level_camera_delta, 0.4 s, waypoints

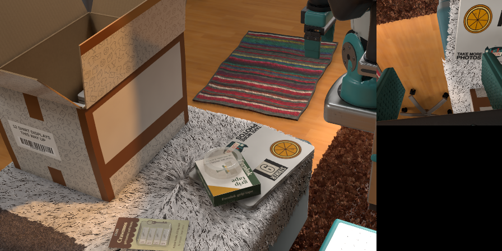R 283 695 1334, 0 100 0, -51 0 -86, 90. Camera 991, -5 57 82, 100 8 0

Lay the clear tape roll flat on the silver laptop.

R442524485500500500485
